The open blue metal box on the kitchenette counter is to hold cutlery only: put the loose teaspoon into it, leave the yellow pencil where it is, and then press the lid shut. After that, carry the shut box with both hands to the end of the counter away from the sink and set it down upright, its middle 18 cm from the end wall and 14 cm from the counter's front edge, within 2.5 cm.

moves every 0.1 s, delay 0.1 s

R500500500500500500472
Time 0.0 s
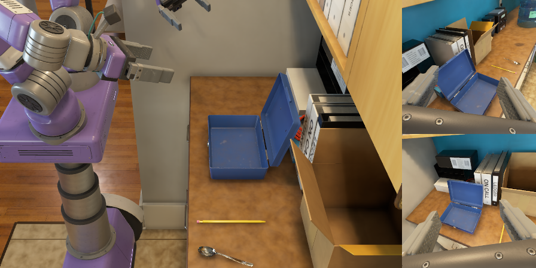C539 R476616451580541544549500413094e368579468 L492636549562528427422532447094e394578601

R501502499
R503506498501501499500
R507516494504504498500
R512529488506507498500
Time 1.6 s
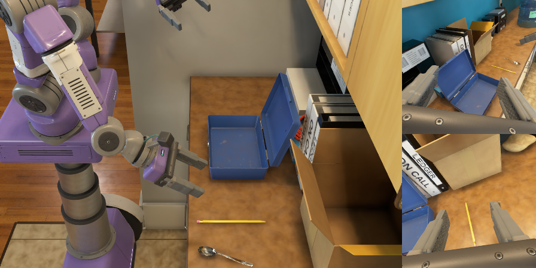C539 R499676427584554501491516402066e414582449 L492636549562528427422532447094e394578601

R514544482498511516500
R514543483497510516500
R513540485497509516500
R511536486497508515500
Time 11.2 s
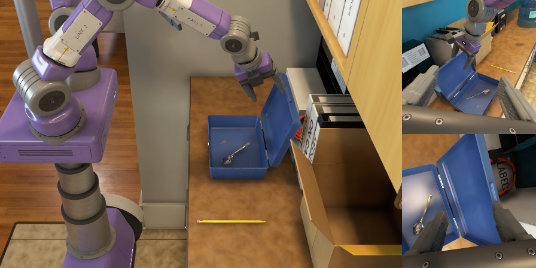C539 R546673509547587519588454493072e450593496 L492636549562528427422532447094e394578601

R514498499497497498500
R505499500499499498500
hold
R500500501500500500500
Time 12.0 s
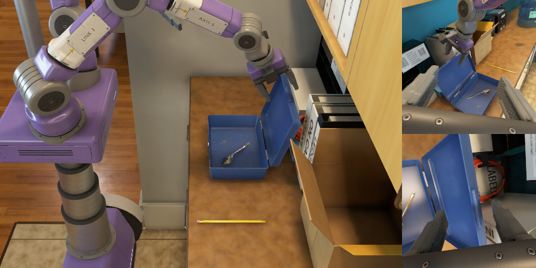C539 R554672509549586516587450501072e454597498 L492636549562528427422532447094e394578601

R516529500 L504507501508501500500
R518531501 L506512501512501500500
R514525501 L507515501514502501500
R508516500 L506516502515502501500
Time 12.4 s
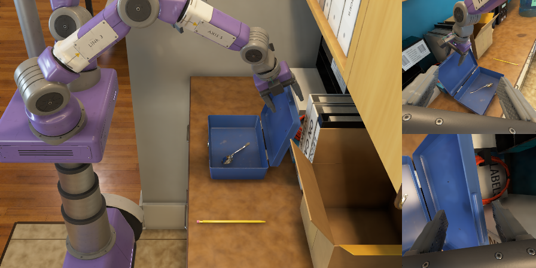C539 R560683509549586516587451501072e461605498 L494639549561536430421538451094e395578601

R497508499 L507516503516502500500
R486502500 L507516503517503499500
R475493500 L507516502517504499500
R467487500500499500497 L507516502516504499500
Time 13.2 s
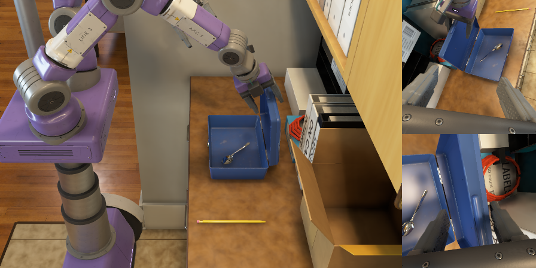C539 R543682509549585517586450501062e450593495 L500653551556565448419556482094e404577599

R464504499497502499500 L508517503515506498500
R468513499496503496500 L509517503515506497500
R469523499495503493500 L509518504515506496500
R469530500495503491500 L509518503515506496500
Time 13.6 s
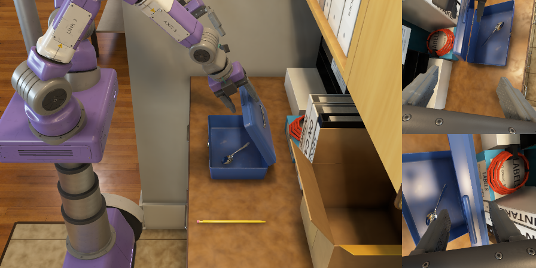C539 R527683509553584512585447501062e440585495 L504660553555573459420561502094e411578597

R472533500496503491500 L510518503515506496500
R476534499496503491500 L511518503515507496500
R483532499497503492500 L511519504514507495500
R487528500498502493500 L511519504514506494500
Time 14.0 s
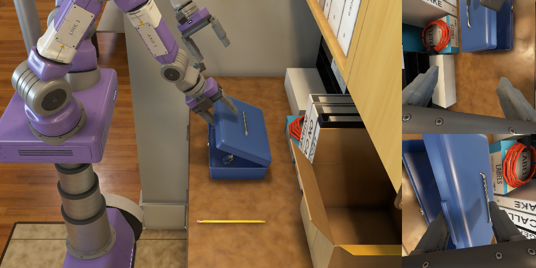C539 R515697509564577504577436501062e442587496 L508668554556577470426563523094e418578592

R487519500499501494500 L512519503514506494500
R485512500499501496500 L512519502514506493500
R484508500 L513520503514506492500
R484509500 L513521504513505492500
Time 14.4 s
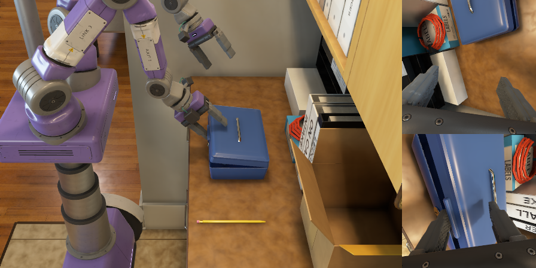C539 R509706509570571501571430501062e449592500 L513676555561577481435562543094e426578580

R487512499e507508507 L513520504512504492500
R492516499e511512508 L512518503511503493500
R497516500e512514506 L508512502508502495500
R499514500e510512504 L504506501504501497500
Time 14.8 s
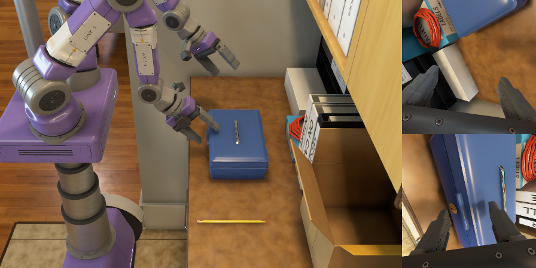C539 R503711508570571500571430501062e452596502 L518684556568572490445560558094e434582564

Re505507502 L501502501501500498500
R498507500
R498506500500499502500
hold
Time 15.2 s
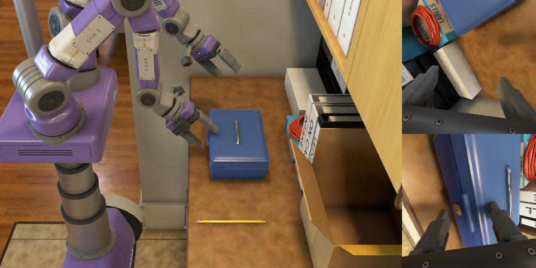C539 R503714509572569500569428500063e454599503 L519686557571570492448560561094e435583560

hold
R498503499499499503500 L501501499
R498497499497497503500 L501502497
R498485497495494502500 L502504493
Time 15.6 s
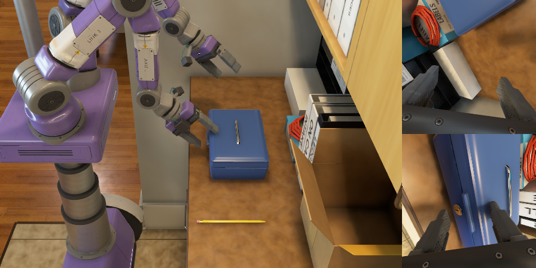C539 R503714508572569501569428501063e454599503 L519686557571570492448560561094e436583560

R499471494492490501532 L502505489
R501466489490488500500 L502507486e504506482
R506468483489486499500 L502508485
R516478474489486499500 L503508485
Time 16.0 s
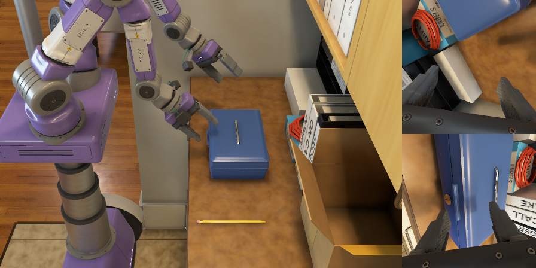C539 R503705507571570502569430515063e445589498 L520688553571570492447560560094e437585555

R524487466489486500500 L503508485
R529493461490486500500e503501469 L503508484
R530495459490486499500e506504469 L502508484
R528495461490488499500 L502508486
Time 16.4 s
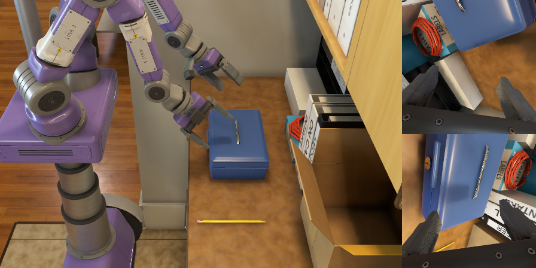C539 R512697493571571507562434543094e442586485 L522692546571570492448560561094e439588548

R524495466491489499500 L502507488
R517497477494492499500 L502505492
R509499487497496499500 L501502496
hold
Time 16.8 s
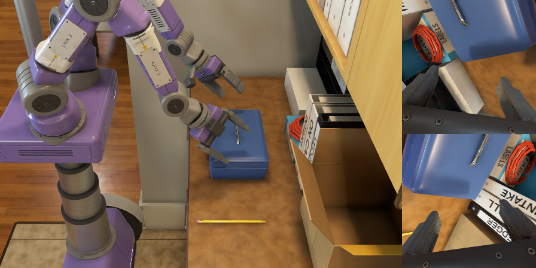C539 R522695478570571509552440561094e444588474 L522695541571570492448560561094e440591543

R501499500
R500499501500500500500 L500500500
R500500500
hold
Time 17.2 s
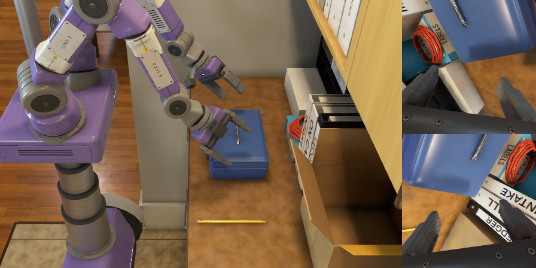C539 R523695477570570509551441562094e444588473 L522695540571570492448560561094e440591543

R502503501 L502503500
R505508502 L504508499
R511518503 L510518498
R516527504 L516527496
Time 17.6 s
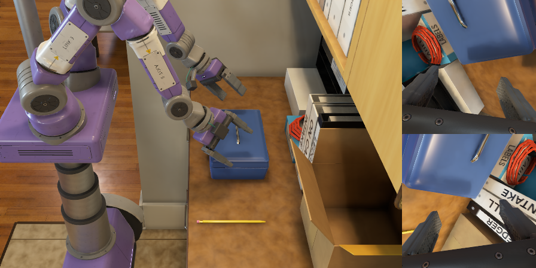C539 R524697477571570509551441562094e446589473 L524697540571570492448560561094e441592542

R518531505 L519531495
R517529506 L517529494
R512522507 L512521493
R507514510501500500500 L507513491499500500500e507515491
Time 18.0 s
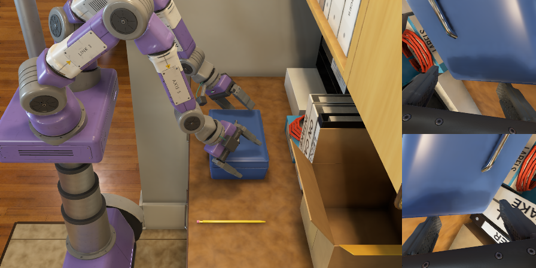C539 R532710480570571509552441562094e457599477 L531710538571570492447560561094e450603539

R503506512502499500500 L503506488498500499500
R500502512503499501500 L501502487498500499500
R500499511 L500499489498501499500
R500497514503499500500 L500497486497501499500
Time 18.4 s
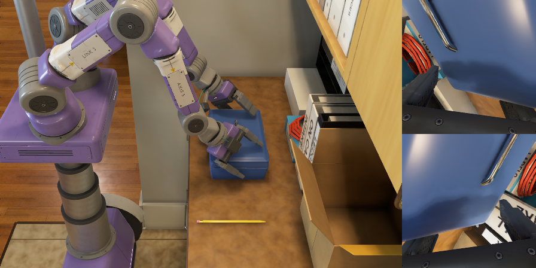C539 R533712483570571510552440561094e460603478 L533712535571570492447560560094e452607535

R500489515 L500490486
R500480514 L500481485
R500473515 L500472486
R499473515e485483500 L500472486
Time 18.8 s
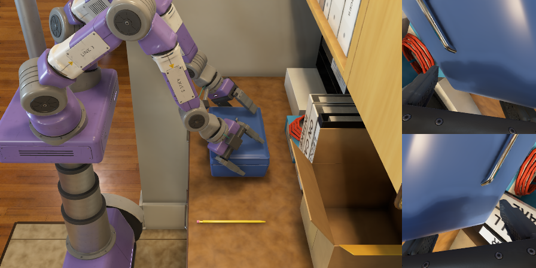C539 R533708482569571510552441562094e458600478 L532708535571570492448560561094e450605536

R500479514 L501478486
R500487514 L501486486
R500492514 L501491486
R500494514
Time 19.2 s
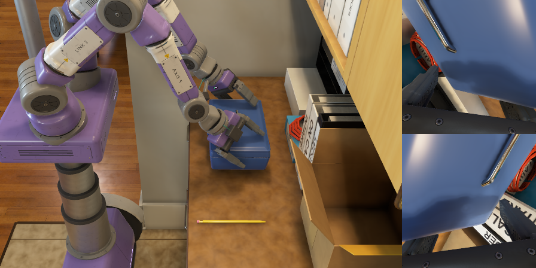C539 R533702483569571510552441562094e454596478 L532702535571570492448560561094e447600538

hold
hold
R500495518 L500495490
R500494524 L500494495
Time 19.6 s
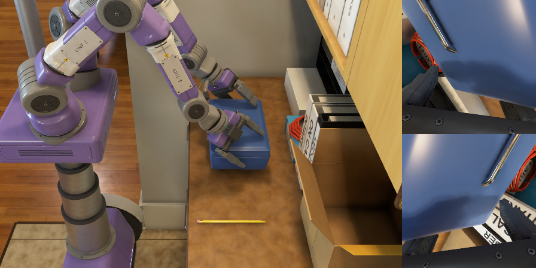C539 R533702483569571510552441562094e454596478 L532702535571570492448560561094e447600538

R499492536 L499492508
R498491548 L498490520
R498491558 L498490530
R498491562 L497491533495499499500e503489536
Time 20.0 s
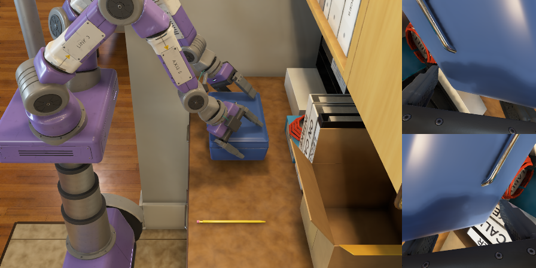C539 R532701493569571510552441562094e453595485 L532701546571570492448560561094e449597545

R497493562504499500500 L497492534e503491536
R497495562 L498494533e503494537
R497496563505499499500 L498496534
R497496563 L498497535496499499500
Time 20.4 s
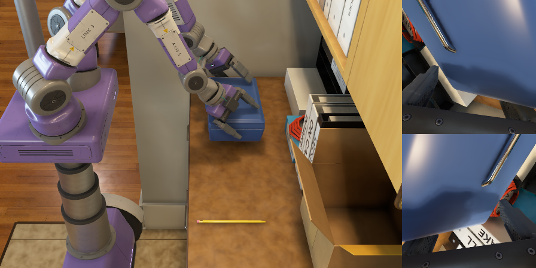C539 R532700514569572510551441563094e451595502 L530700566571570492447560560094e451594561

R497496563 L498496534
R496497562 L498497533
R496499559 L498500530
R497503555504499499500 L499504526e501506527
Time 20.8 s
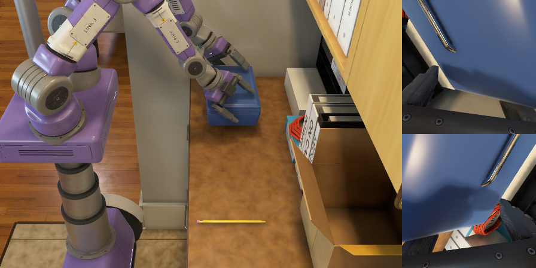C539 R531701534569571511551441563094e447598518 L529701586571570493447560560094e452594578

R498508547 L500509518
R498512538 L500513510
R498513528 L500514500
R498513521 L500514493495500499500
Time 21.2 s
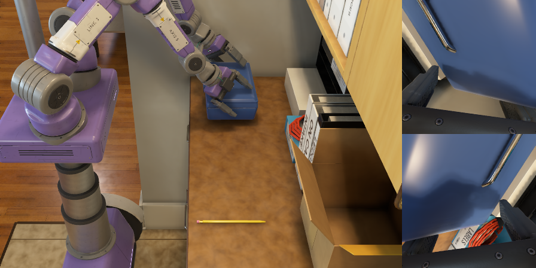C539 R531706546569572512550441564094e444605530 L529706598571570493447560560094e454599587

R499509516 L501511488
R499506514 L502508486
R499501513e499503504 L502503485
R498500513e499502503 L501501485
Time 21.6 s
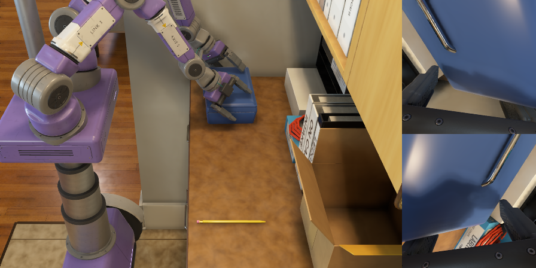C539 R531712548569571512550441564094e446610533 L528712600572570494447560560094e458604588

Re500501501
hold
L501501485495500500500
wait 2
R499500512 L501501486
R499500509 L501501489496500500500
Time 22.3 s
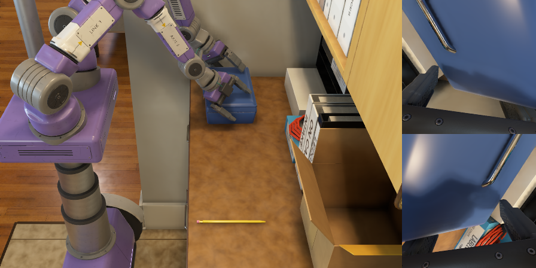C539 R530712548569571512550441564094e446610534 L528712600572570494447560560094e458604588

R499500504503501500500 L501501493497500500500
R499500498502501499500 L501500499498500501500
R499498493501501499500 L500498502
R499495489500502500500 L499493505499499501500
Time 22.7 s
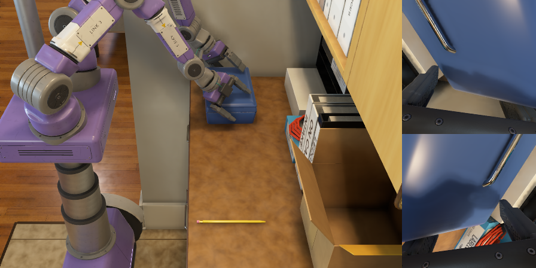C539 R530712548570571512549441564094e446610534 L528712600571570494447559560094e458604588

R498485491 L496482504
R495474496 L493471502500500500500e479478503
R492464498 L491464500e473474503
R491460498 L491461498
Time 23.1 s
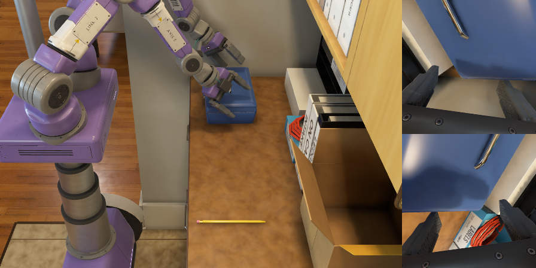C539 R529704545570571511550441563094e443605531 L526703602571571494446559560094e453598590

R492458494 L493460495499500500500
R493458489 L494460491498500499500
R495460485 L495462489497500499500
R496466484 L496466488497500499500
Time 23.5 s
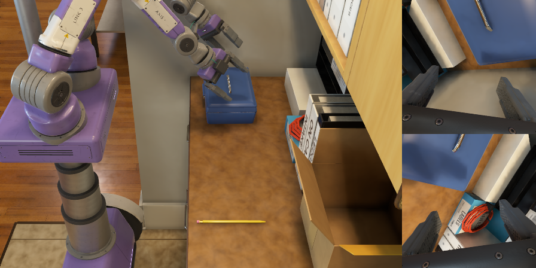C539 R526688542570571511550440563094e433593525 L524688600571570493446560559094e438587593

R498477489 L498477492
R499488494 L499488496499500500500
R501495497 L500496499
hold
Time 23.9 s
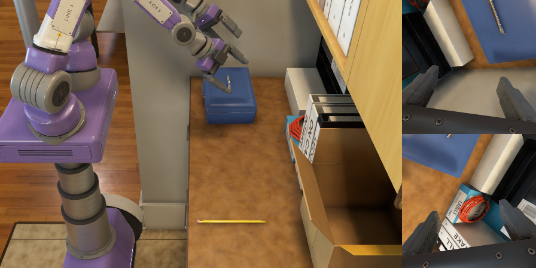C539 R524677537570571511550441563094e428587519 L522677596572569491447563557094e428583596

hold
L500500499
hold
hold
hold
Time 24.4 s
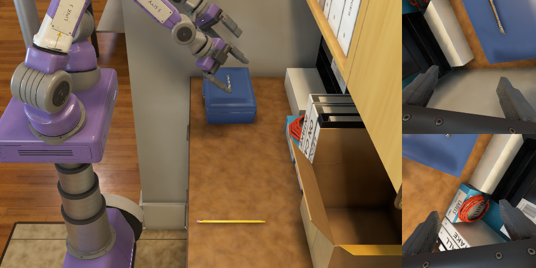C539 R524677537570571511550441563094e428586519 L522677596572569491447563557094e428583597

hold
hold
hold
hold
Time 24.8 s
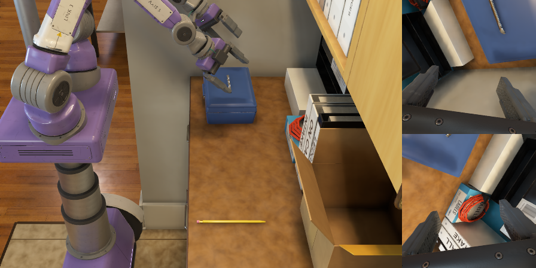C539 R524677537570571511550441563094e428586519 L522677596572569491447563557094e428583597

hold
hold
hold
hold
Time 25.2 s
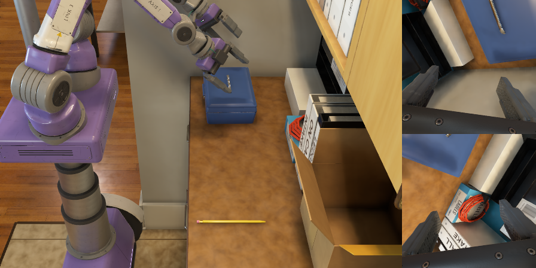C539 R524677537570571511550441563094e428586519 L522677596572569491447563557094e428583597

done
